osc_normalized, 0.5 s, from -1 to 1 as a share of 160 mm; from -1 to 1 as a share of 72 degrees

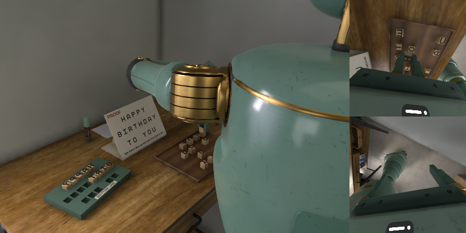R 273 -310 316, 0 0 -100, 0 -100 0, 110. L 507 204 83, 2 0 -100, -64 -77 -1, 19. Base. Camera -517 249 643, 89 6 -46, 8 -100 3

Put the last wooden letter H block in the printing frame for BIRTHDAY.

[0.000, 0.000, 0.000, 0.000, 0.000, 0.000, -1.00, -0.534, 0.611, 0.033, -0.007, 0.004, 0.060, 1.00, 0.000, 0.000, 0.000]
